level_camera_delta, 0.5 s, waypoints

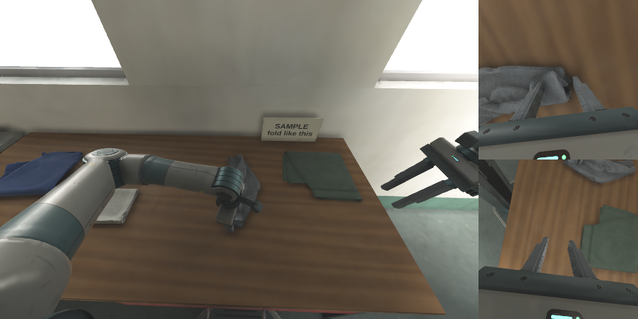R 427 425 270, -42 91 1, 4 0 100, 46. L -21 627 296, 3 99 10, -31 10 -95, 67. Base. Head 2 46. Camera 1445, 0 72 69, 100 0 0

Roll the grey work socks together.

L500504500 B500500500 E501500
